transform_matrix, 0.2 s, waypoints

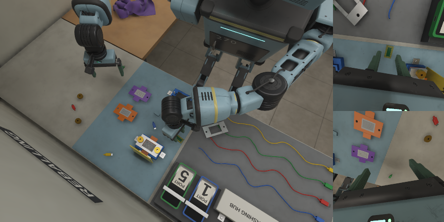R 477 -454 151, 0 0 -100, 48 -88 0, 110. L 565 -74 47, 4 20 -98, 98 -21 0, 40. Base. Camera 793 -17 811, -37 -18 -91, -43 90 -1
right matrix: 0.879 0.477 0.005 0.477 0.477 -0.879 0.001 -0.454 0.005 0.002 -1.000 0.151; gripper: 0.110
left matrix: 0.207 0.977 0.043 0.565 0.957 -0.212 0.199 -0.074 0.204 0.000 -0.979 0.047; gripper: 0.040
base: 0.000 0.000 0.000

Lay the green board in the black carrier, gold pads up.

right matrix: 0.884 0.468 0.001 0.477 0.468 -0.884 -0.001 -0.454 0.000 0.001 -1.000 0.151
left matrix: 0.206 0.977 0.047 0.565 0.957 -0.211 0.198 -0.074 0.204 0.004 -0.979 0.041
